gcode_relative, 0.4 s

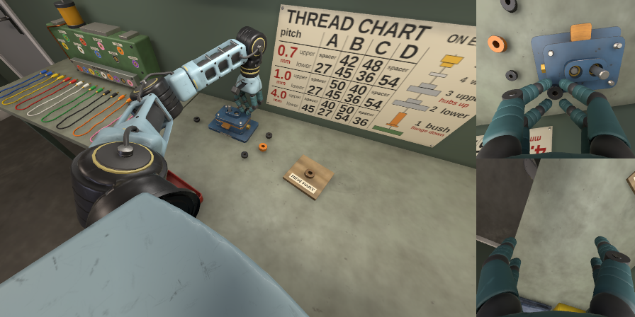R 376 -249 270, -1 0 -100, 66 75 -1, 112, tips 19 -66 131, 19 66 131, -19 66 131, -19 -66 131. L 516 440 93, 0 0 -100, -19 98 0, 9, tips 18 13 131, 19 -13 131, -19 -13 131, -19 14 131. Base. Head 47 52. Camera 104 55 514, 42 44 -79, 73 -68 0

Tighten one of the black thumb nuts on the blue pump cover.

T2 G91 G1 X0.5 Y-0.5 Z-4.8 A0.1 B0.1 C38.4 S0.0
T2 M100 (thumb) 0.0 -5.2 -0.1
T2 M100 (index) 0.0 5.0 0.0
T2 M100 (middle) 0.0 4.5 -0.1
T2 M100 (ring) 0.0 -6.2 -0.3
